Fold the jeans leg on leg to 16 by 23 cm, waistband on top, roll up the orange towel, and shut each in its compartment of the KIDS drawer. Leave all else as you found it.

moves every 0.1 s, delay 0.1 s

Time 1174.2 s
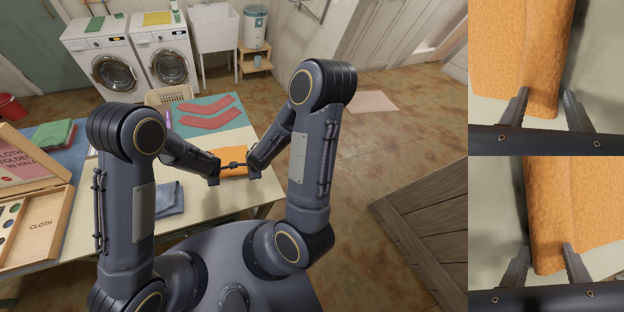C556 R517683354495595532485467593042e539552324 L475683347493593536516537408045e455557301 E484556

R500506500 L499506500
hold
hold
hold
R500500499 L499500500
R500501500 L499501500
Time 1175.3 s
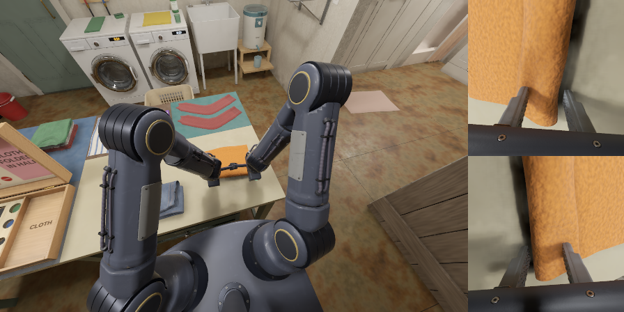C556 R518686354495594532485467593042e540555328 L474686348493593537516537409044e458559303 E484556

R500501499500500500497 L500501500500500500497
L500501499
hold
R500501499500500500496 L500501499501500500497
hold
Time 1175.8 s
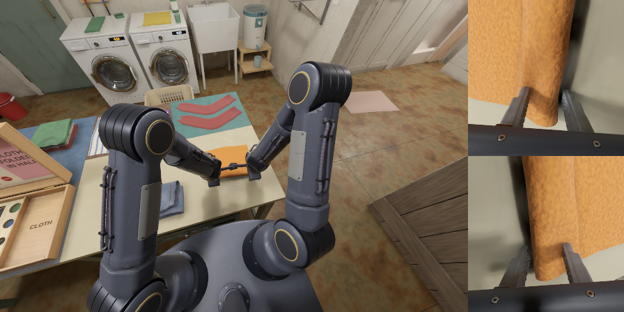C556 R518686354495595532485467593041e540555328 L475686348493593537516537409041e458559303 E484556

R500500499500500500497 L500500499500500500497
hold
R500500499500501500497 L499500500500500500497
R500501499
R499501499500500500497 L499500499500500500497
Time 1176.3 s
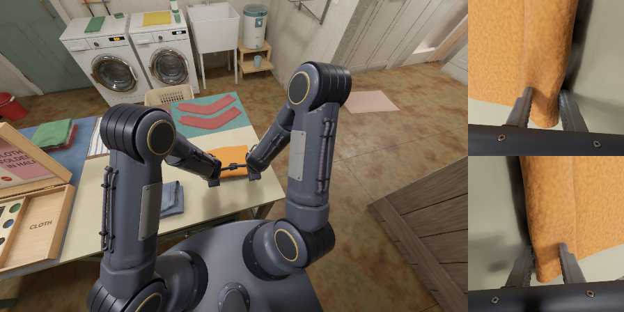C556 R518686354495595532485467593032e540555328 L474686348493593537516537409033e458559303 E484556

L500501499
R499500499500500500497 L500501499500500500497
R500501499
R500501499500500500497 L499501500500500500497
hold
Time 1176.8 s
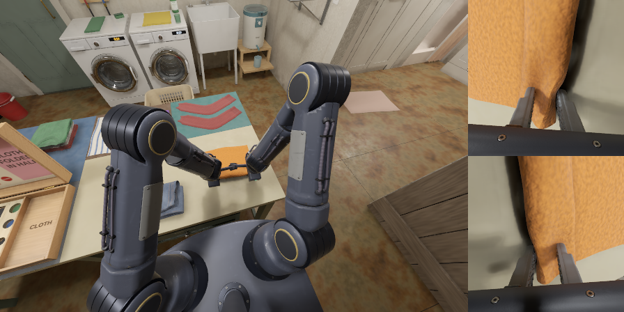C556 R518687354495594532485467593024e540556329 L474686348493593537516538409025e459560303 E484556

R499501499500500500497 L500501499500500500497
hold
R500502498499500500497 L499501499500500500497
L499501500
L499501500500500499497
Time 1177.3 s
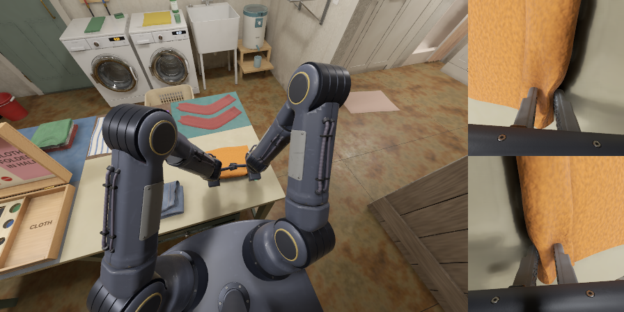C556 R518687355495594533486467593020e540556329 L474686349493593537516538409021e459560303 E484556

hold
R500501498 L500501498
L500502498
R500502497
hold
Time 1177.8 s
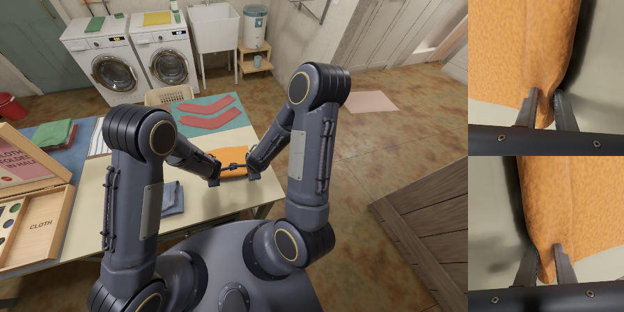C556 R518687354495594533486467593020e540556329 L475686349494593537516538409020e459560303 E484556

L500501498
L500502497
R500502497
R501502496
L500502497
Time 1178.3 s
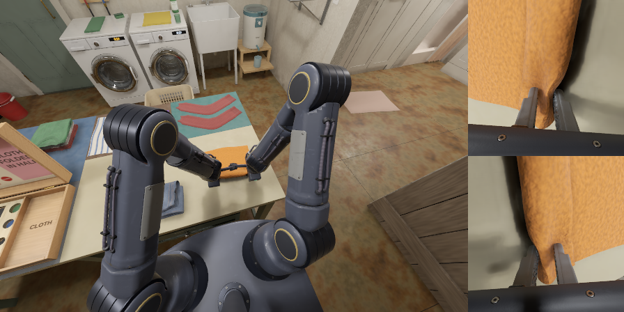C556 R518687354495594533486467593020e541556329 L475687348494593537516538409020e459560303 E484556

hold
R500502497 L500502497
L500502497
R501502496 L500502496
hold
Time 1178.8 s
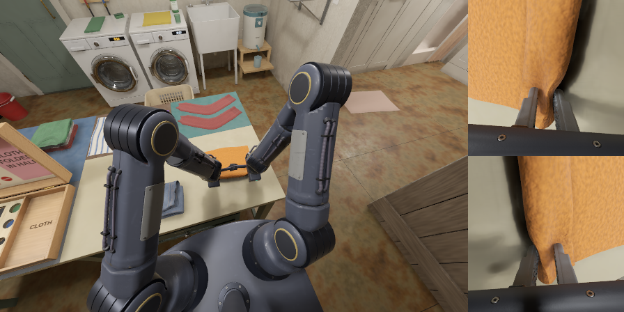C556 R518687354495594533485467593020e541556329 L475687348494592538516538409020e460560303 E484556

hold
R500502498
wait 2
R500502498500500500495 L500502498499500500495
hold
R500501497
hold
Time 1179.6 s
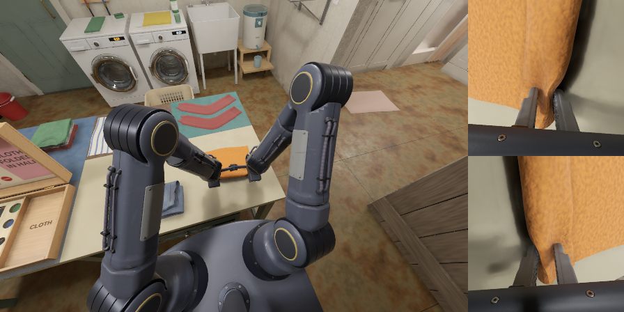C556 R518687354495594533486466593019e542556330 L475687348494593537516538409019e459560303 E484556

R500502498499499500495 L500502497499500500495
hold
R500501498499500500495 L499502498500500500495
hold
L499503497499500500500
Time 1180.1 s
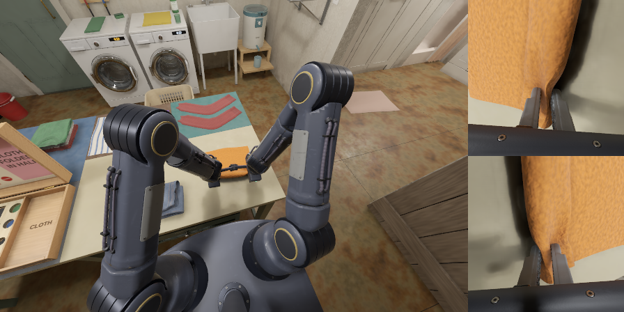C556 R518686353494594533485467593013e542556329 L475686348494592538516538409013e460559303 E484556

L499503498
R500502499499500499496 L499503498499500500496
hold
R500502499500500500505 L499503498499500500505
hold
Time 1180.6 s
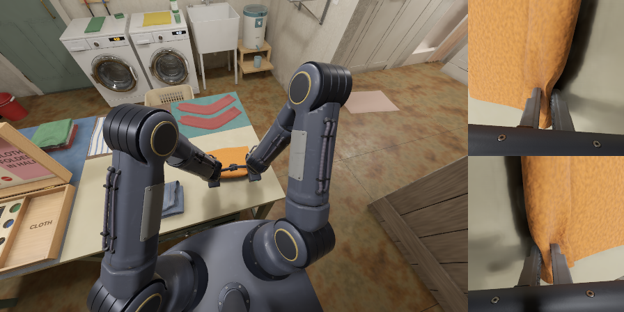C556 R518686353495594533485467593012e541555329 L475686348494592538516538409012e460559303 E484556

L499503497499500500505
hold
hold
L499504498499499500505
hold
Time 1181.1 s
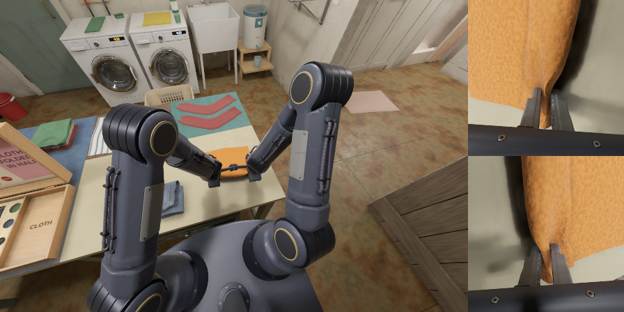C556 R518686353495594533485467593012e542556329 L475686348494592538516538409012e459559303 E484556

L499503498499500500500
R500502498499499500505 L499503496498500500500
R500501497498497500500 L500503492496498500500
R501500496496495499500 L501501487493496499500
R501498495493493498505 L502500483490494498500
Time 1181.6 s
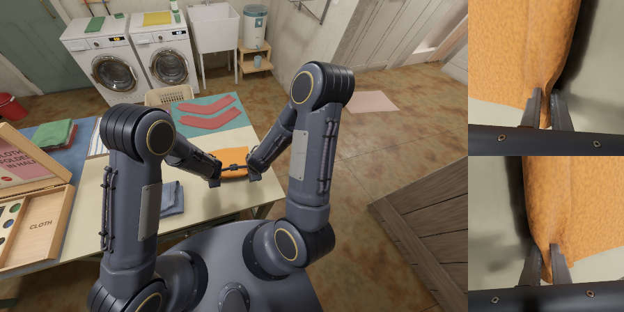C556 R518686353494595532483468593012e542555329 L475686346493594535518535408011e458559303 E484556

R500498494491493498500 L502498483489494498505
R499497496491495498505 L502497486489495497500
R499495498491496498500e427500475 L502496489489497497505
R498493501489497497505e424509474 L501495494488498497500
R499491502486499495505e429519479 L500493499486499496505
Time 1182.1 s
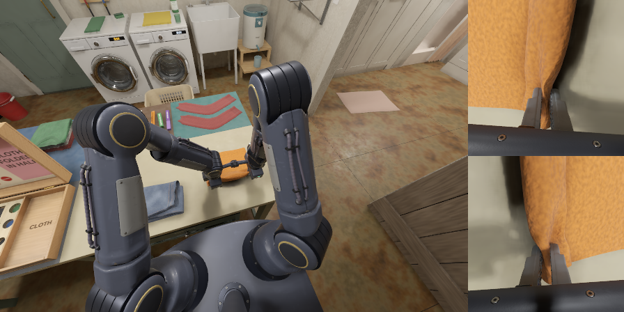C556 R518684352494599516473483595010e519551319 L476684340495599516527517405010e445560306 E484556

R499491504484500495505e444524487 L499492502484499495500
R498492505484500495500e464524498 L499493503483500495505
R499494505484500495505e477523506 L499494504483500495500
R499494505484500495500 L499495506484500495500
R499496505484500495500 L499496506484500495500
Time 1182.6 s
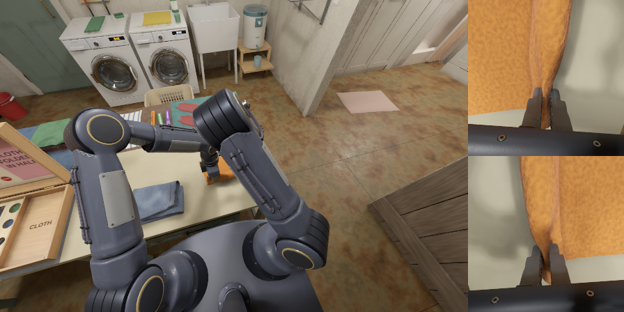C556 R517680354504599487472513595009e493562314 L476680342503599487528487405009e429570311 E484556

R498496506484500495500 L498496506484500495500
R498498507484500496500 L498497507484500495500
R498499508483500496500 L498498507484500495505
R498500508483500496500 L497500508484500495500
R497501508484500496500 L497502509484500496500
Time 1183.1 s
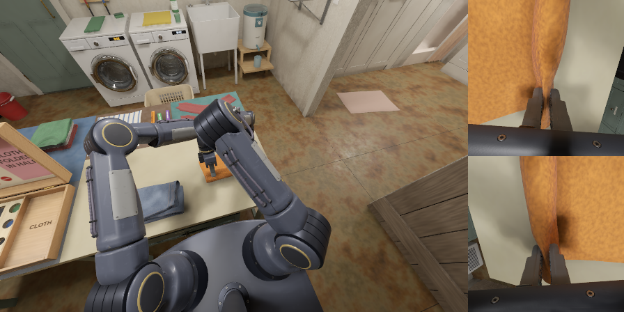C556 R516679359512590458475543587009e490575323 L475679346512590459525457413009e425583318 E484556

R497502508485500496500 L497503509485500496500
R497502509486500496500 L498503508486500496500
R497504510489500497500 L497504509489500497500
R497506510493500498500 L497506509493500498500
R498506508495500499500 L497506507496500499500
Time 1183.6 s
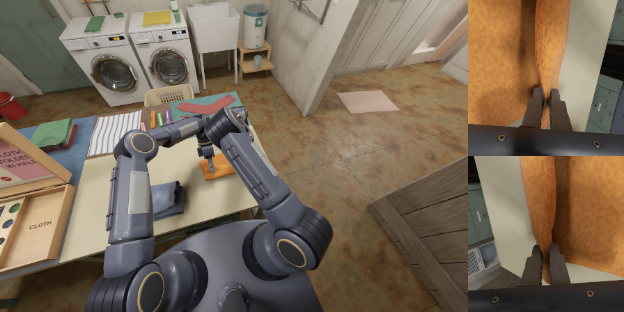C556 R515680364518577438479564574009e493591335 L473681352518577438521436426009e430601324 E484556

R498505505497500499505 L498505505497500500500
R499503502 L499503502498500500500
R500501500499500500500
hold
hold
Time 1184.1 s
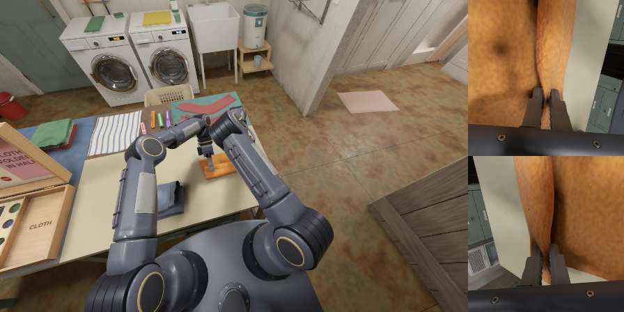C556 R514683366519574435479568571009e495597338 L473683354519574435521433429009e433607326 E484556

hold
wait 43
R500499499503500501500 L500499499503500501500
R500498499506500502500 L500499499506500502500
R499497499510500503500 L500498499510500503500
R500498499513500503500 L501497499513500503500
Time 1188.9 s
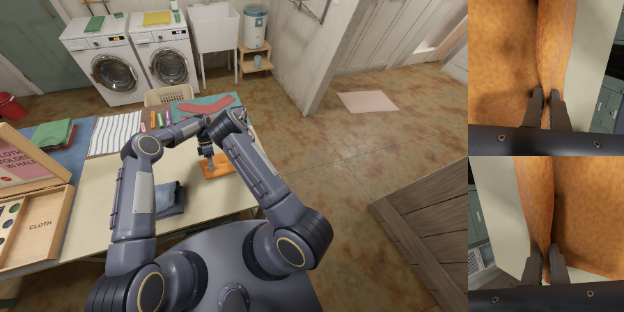C556 R514682366517578440478563575009e494594337 L473683354517578440522437425009e432604325 E484556

R500498500516500504500 L501497500516500504500
R500498499516500504500 L500499500516500504500
R500499499516500504500 L500499499515500504500
R500499500515500504500 L500499499515500504500
R500499500512499503500 L500499500513500504500
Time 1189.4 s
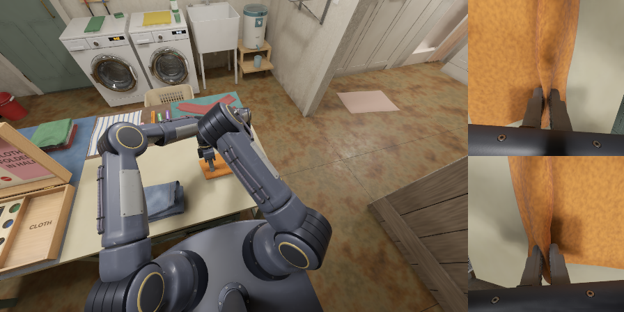C556 R514682367511592464475538589009e491581328 L473682354511592463526461411009e427590321 E484556

R500499499509499503500 L500500500509500502500
R500500499505500502500 L500500499505500501500
L500500499502500501505
hold
hold
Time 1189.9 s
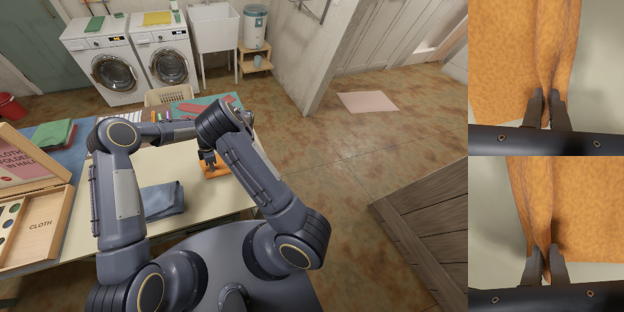C556 R514682367508596473473528592009e490576324 L473682354508596474527472408009e427583318 E484556

L500499499
R501499499501500500500
hold
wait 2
R498500505505500501537 L498500504505500501537
R496500510509500503500 L497499509509500503500
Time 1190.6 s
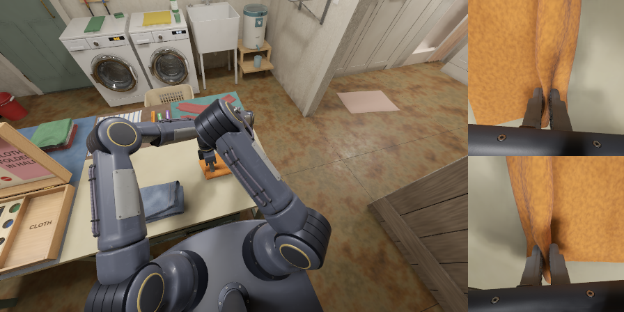C556 R514682367508596474473527592009e490576324 L473682354508596474527473408009e427583318 E484556

R496499511511500504500 L497499511511500504500
R497499510511500504500 L498499510511500503500
R498499506507500502500 L498499506508500502500
L499499502
hold
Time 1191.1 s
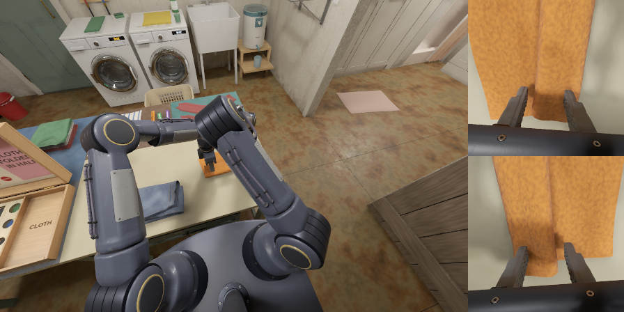C556 R512682372503599490472511595046e491572322 L471682359503599490528490405046e429578316 E484556

hold
hold
hold
R500493499501500500500
R501486499502500501500
R501478498504500501500
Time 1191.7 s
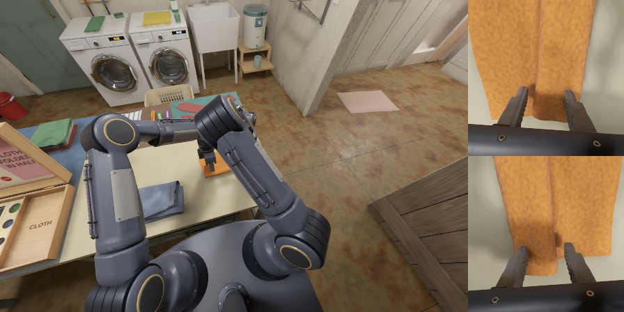C556 R512680372503600490472510596046e491571321 L471682359503599490528490405046e429578316 E484556

R502473498506500501500
R503470498507500502500e509475482
R504470498507500502500e512475481
R506471497508500502500
R507471496508500502500
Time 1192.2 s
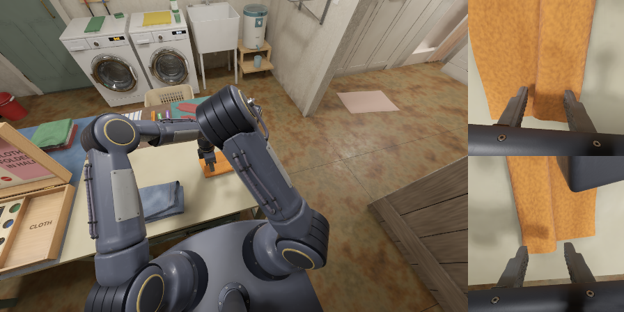C556 R514666371499600502472498596046e495559312 L471682359503599490528489405046e429578316 E484556

R508471495508500502500
R509472496508500502500
R508477496506500502500
R507483497505500502500
R504492497
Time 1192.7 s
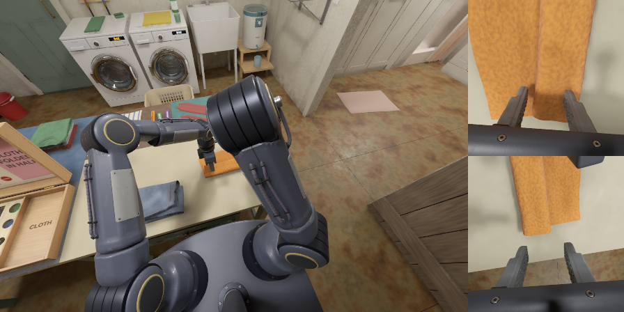C556 R518652370495599516473484595046e503548301 L471682359503599490528489405046e429578316 E484556

R501497499
hold
hold
hold
R500500499
R498503500501499501500
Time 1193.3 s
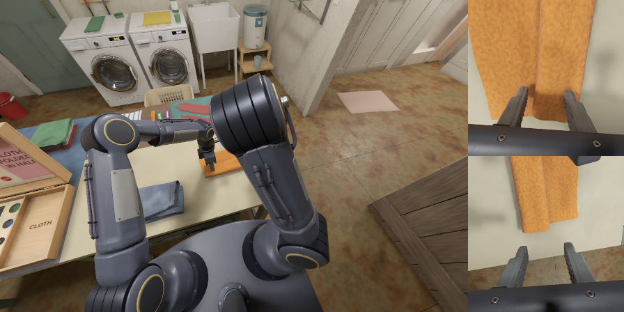C556 R519651370495598517473482595046e504546299 L471682359503599490528490405046e429578316 E484556

R494506503502498503500
R492509505502498505500
R490511507503497506500
R487512508504497507500
R486513509506497507500
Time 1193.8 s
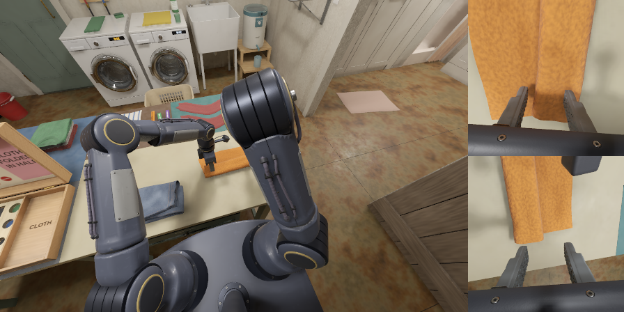C556 R514656372487597520470476593046e507546303 L471682359503599490528490405046e429578316 E484556

R486513511507497508500
R486512513508498508500
R487510513508500507500
R489508513509501507500e530501518
R493505512509502505500e535501518
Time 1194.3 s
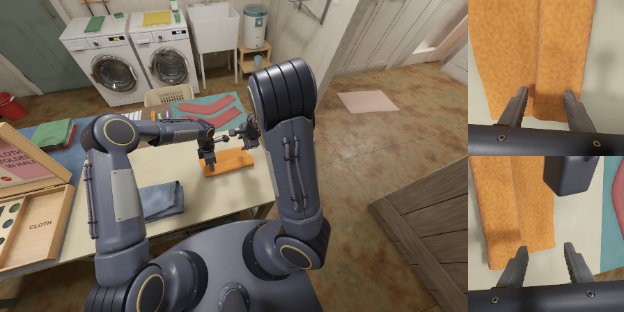C556 R507663379473591532472461587046e517547311 L471682359503599490528490405046e429578316 E484556

R498503511508504503500
R501501510507505502500
R504499507506506500500e537503510
R508497504505506498500e539503508
R511496500503506497500e537503504
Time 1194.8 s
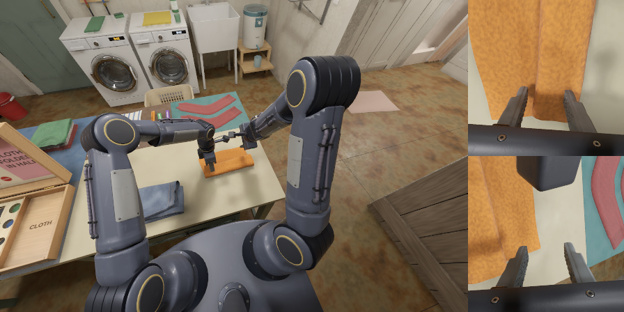C556 R507664385474585546481448583046e536548318 L471682359503599490528490405046e429578316 E484556

R512495495500506496500e533503502
R513495491497505495500e531502499
R513494486495503495500e529502497
R512494483494502494500e528502495
R511492481494500494500e525501493
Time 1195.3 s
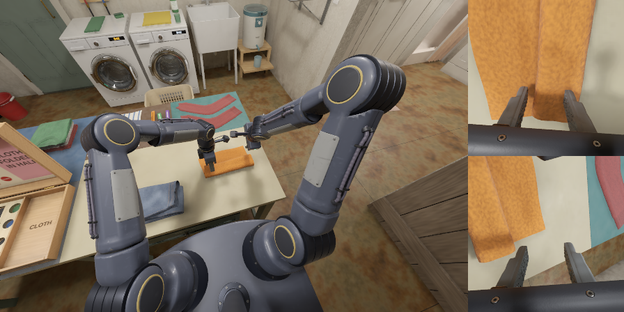C556 R513662382484587546484452586046e554548318 L471682359503599490528490405046e429578316 E484556

R509492479493499495500e522501492
R508492477492498496500e520501492
R506492478492498497500e517501492
R505492480492497497500e514500493
R504492481493497497500e511500494
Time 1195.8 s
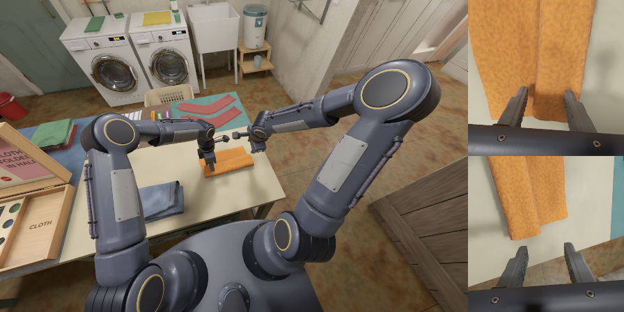C556 R519657370492594532478467592046e565548313 L471682359503599490528490405046e429578316 E484556

R502493484494497498500e509500495
R501495487496498499500e506501496
R501496491497498499500
R500498494
R500499497
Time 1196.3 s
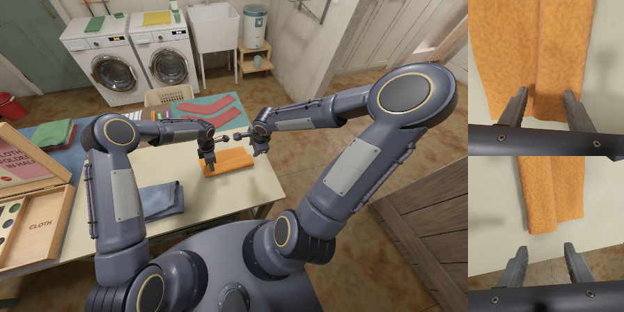C556 R520654364493597524473475593046e570548310 L471682359503599490528490405046e429578316 E484556

hold
hold
R497501503498500500504 L500496499500500500504
R492504508497500499500 L499492499
R488507513496500499500 L499489500501499500500
R486510516495500499500 L499488500
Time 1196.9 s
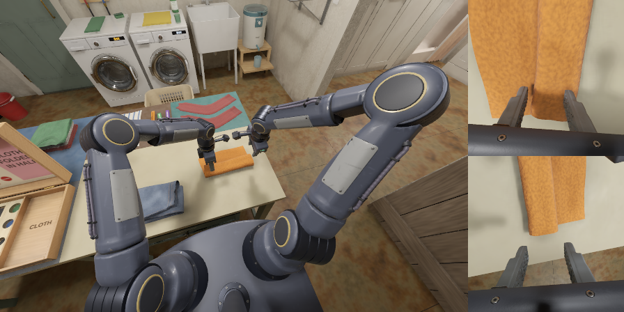C556 R518656365494598521473478594046e569550313 L471680359503599490528489405046e428577316 E484556

R484512517494500498500 L499489500501499501500
R484513516494500498500 L499493502501498501500
R483513516495500498500 L497497505502497500500
R483514516495500499500 L495499510502496500500
R481516516495500499500 L492500514501496500500
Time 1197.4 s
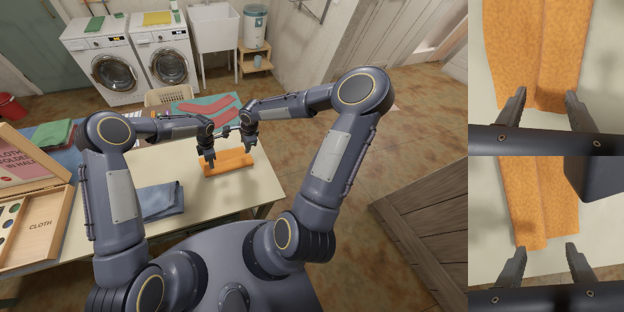C556 R511662375497599510472489595050e563559328 L471676361502600492531492405050e429574314 E484556

R482517517495500498500 L492501517501496501500
R483518515495500498500 L491502518501496501500
R485519513495500498500 L493503518501496500500
R489520509495500499500 L493503515501496500500
R492521505495500499500 L495504510501496501500
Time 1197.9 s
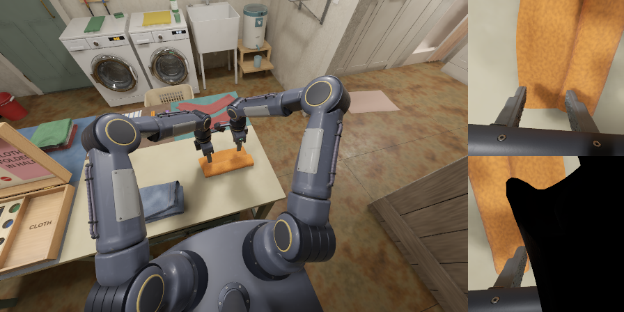C556 R502672383500600500472500596050e554572341 L467677370502600494538494408050e429579316 E484556

R496523502497500499500 L498510505
R498524501e495520511 L499517501501499500500
R500521500 L499519500
R500515500 L499516500
R500508499 L500509499
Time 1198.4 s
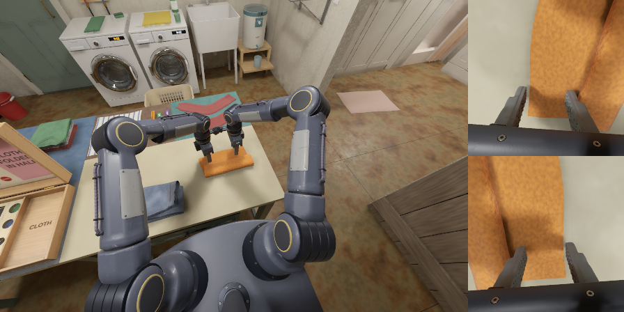C556 R500684385501600495472505596050e550582347 L465684373502600495542495409050e430583319 E484556

L499502499
hold
hold
hold
R499500499 L500501499
R499502499 L500502499
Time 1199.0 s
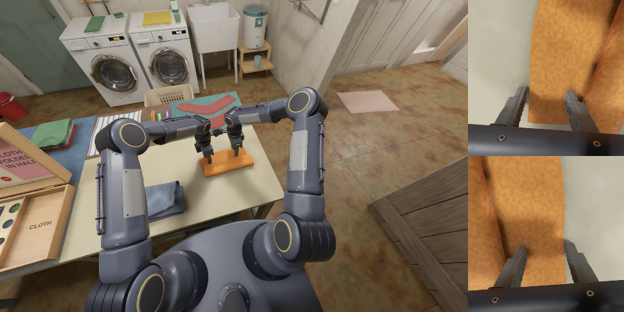C556 R500687385501600495472505596050e550584348 L465687373502600495542495409050e430585319 E484556

R500503499 L500503499
R500502499 L500503498
R500502498 L500503498
R500502498 L500503499
R500502499
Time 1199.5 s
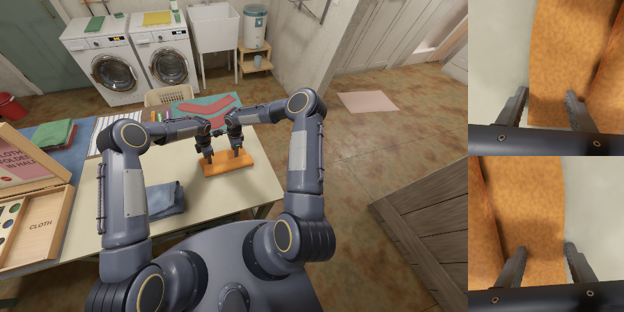C556 R499688385501600495472505596050e550584348 L465688374502600496542495409050e431586320 E484556

R500502499
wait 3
R500502499500500500497 L500502498500500500497
R500502498500500500508
hold
L500502498500500500497
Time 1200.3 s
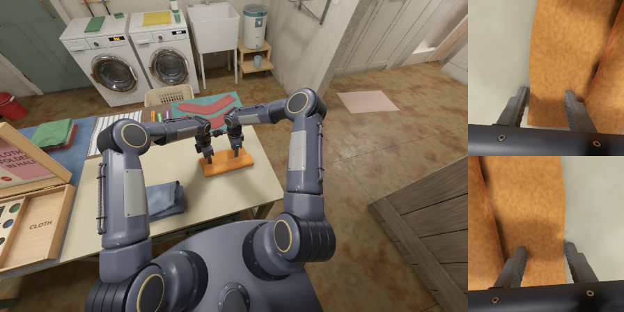C556 R499688385501600495472505596047e549585348 L465688374502600495542495409047e431586320 E484556

R500502499500500500497
L500502499501500500497
hold
R500502499501500500508 L499502499500500500497
R500501499501500500497
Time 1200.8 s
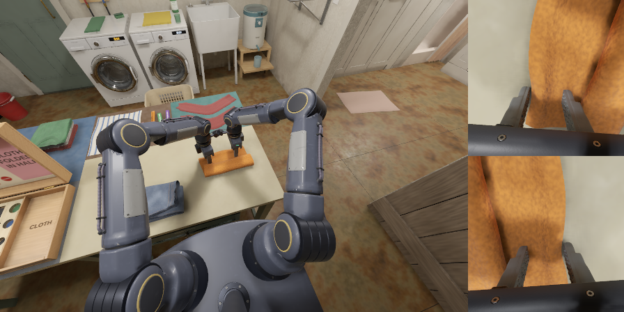C556 R499688385501600495472506596045e549585349 L465688373502600495542495409039e430586320 E484556

R500502499 L499502499500500501497
L499502499501500501500
L499503499501500500497
R500501499500500500497
L499502500500500500497
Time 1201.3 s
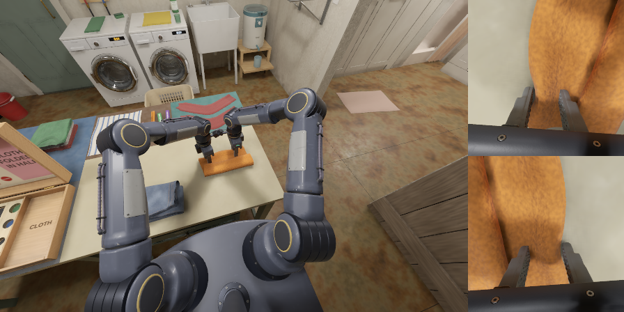C556 R499688385502600495472505596039e549585348 L465688373502600495542495409033e430586320 E484556

R500502500501500500497
L499502499501500501497
R500502499501500501497 L499502499
L499503499501500500497
R500502500500500500497
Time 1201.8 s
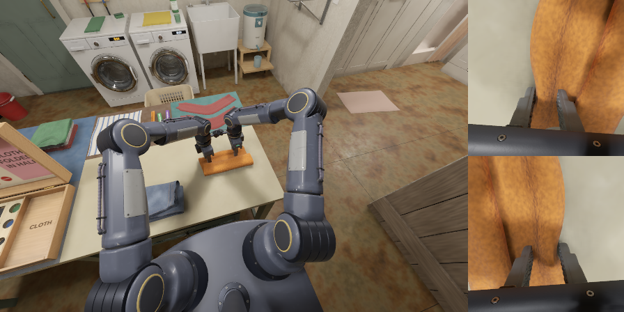C556 R499688385501600495472505596033e549585348 L465688373502600495542495409025e431586320 E484556

L499502499500500500497
R500502500501500500497 L499502499500500501500
L499502499500500501497
R500502499501500500497 L499503499
L499503500501500500497
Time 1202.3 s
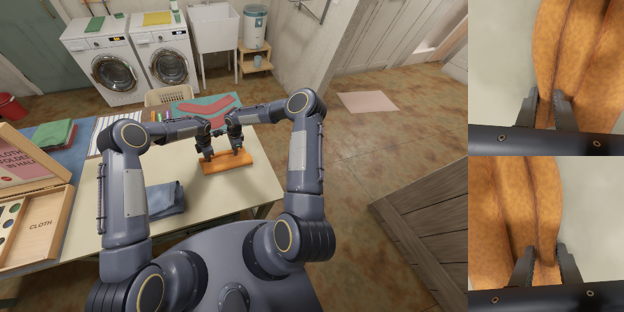C556 R499688385501600495472505596025e549585348 L465688373502600495542495409019e431586320 E484556

R500502500500500500497
L499502499500500500497
R500502499501500500497
L499502499500500501497
R500502499501500500497
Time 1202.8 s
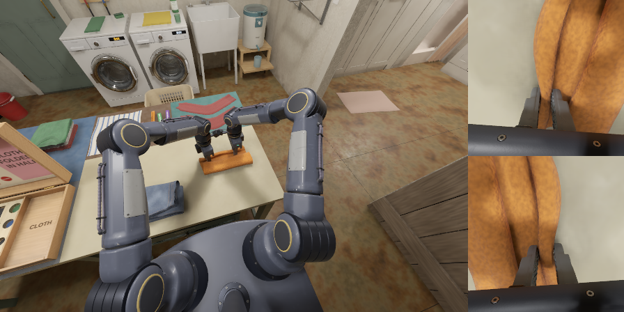C556 R499688385501600495472505596020e549585348 L466688373502600495542494409012e430586320 E484556

L499503499501500500497
R500502500500500500497
hold
R500502500501500500497 L498502499
hold
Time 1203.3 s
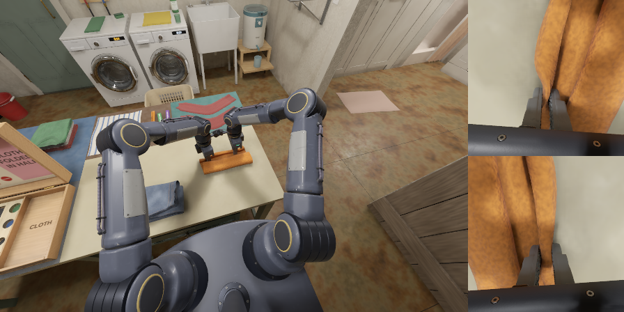C556 R499688385502600494472506596013e549585349 L466688373502600496542495409009e430586320 E484556

L499503499
hold
R500501499
hold
R500502499 L499502498
hold
R500502498
L499503498
L499503497
R501502497
L499503497499500501497
hold
